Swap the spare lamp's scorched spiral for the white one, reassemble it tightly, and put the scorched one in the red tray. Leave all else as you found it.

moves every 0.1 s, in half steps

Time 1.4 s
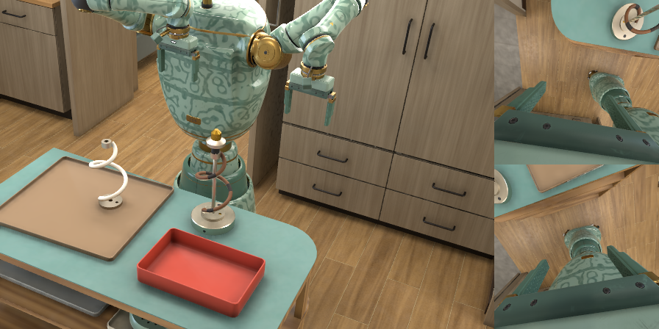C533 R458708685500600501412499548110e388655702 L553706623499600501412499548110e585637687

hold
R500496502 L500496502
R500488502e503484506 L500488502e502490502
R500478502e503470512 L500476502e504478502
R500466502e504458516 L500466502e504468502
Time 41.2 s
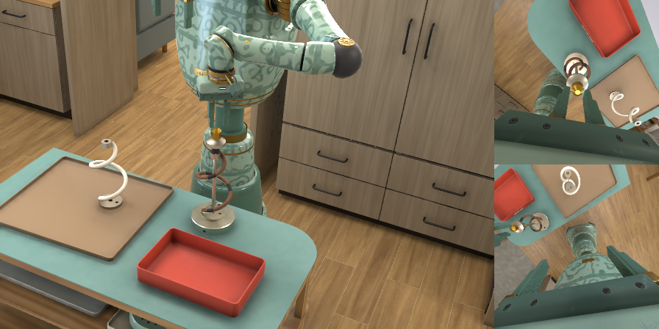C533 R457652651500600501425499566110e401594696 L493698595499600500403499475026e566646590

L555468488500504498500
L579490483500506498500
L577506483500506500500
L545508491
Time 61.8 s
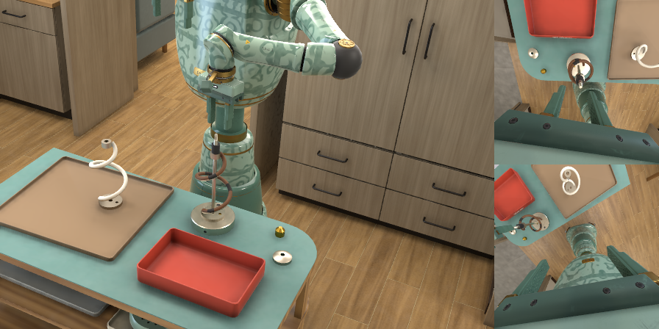C533 R457652651500600501425499566110e401594696 L492698594500600499419500558042e565647590

L495518507
hold
hold
hold
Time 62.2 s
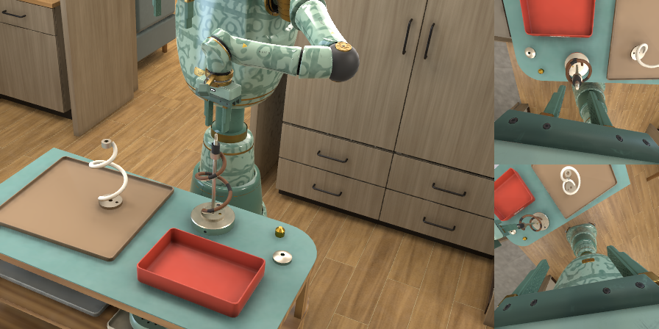C533 R457652651500600501425499566110e401594696 L492701595500600500419500558042e564648590

hold
L500500502
hold
hold
L500510500
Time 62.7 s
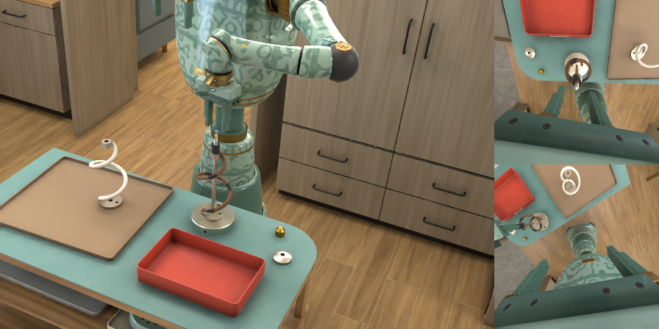C533 R457652651500600501425499566110e401594696 L492701595500600500419500558042e564648590

L500524500502502500500
L500534500
L500540500
L500542500
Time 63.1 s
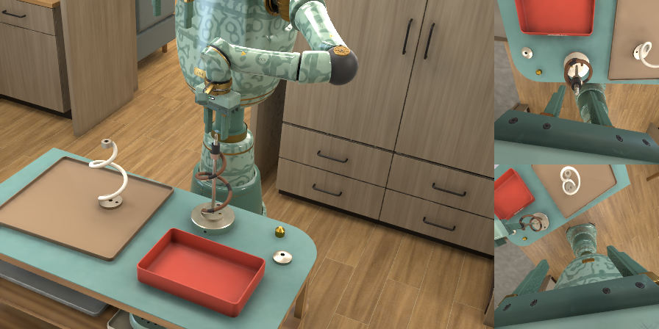C533 R457652651500600501425499566110e401594696 L491707595500600501419499559042e564651590

L500542502
L500540502
L500536500
L500526500
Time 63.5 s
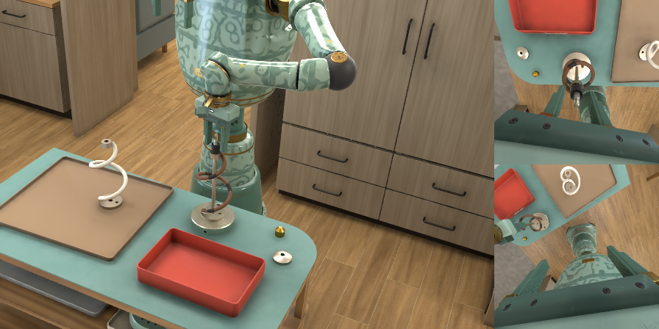C533 R457652651500600501425499566110e401594696 L491716595500600501419499559042e564655591

L500514500
L500506502
hold
hold
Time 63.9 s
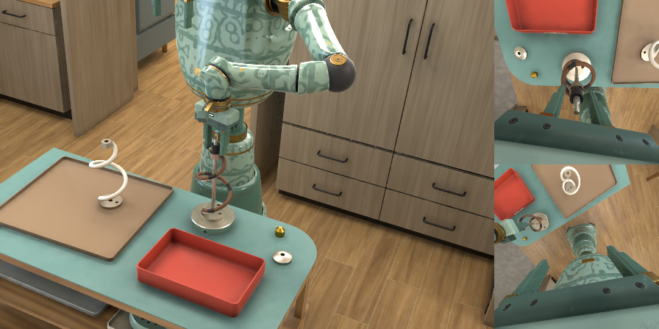C533 R457652651500600501425499566110e401594696 L491718595500600501419499559042e564656591

L500500500500500500471
hold
hold
hold
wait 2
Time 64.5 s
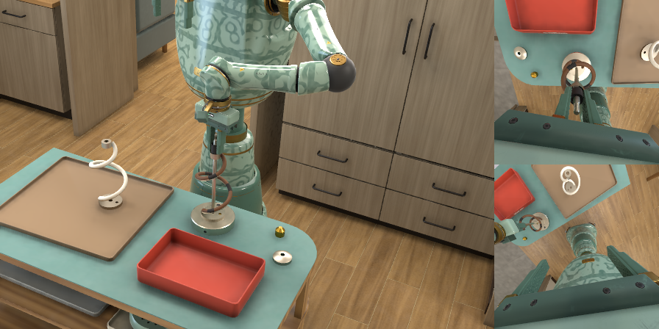C533 R457652651500600501425499566110e401594696 L491718595500600501419499559020e564656591

L500488500500500500490
L500476500
L500456500
L500442502
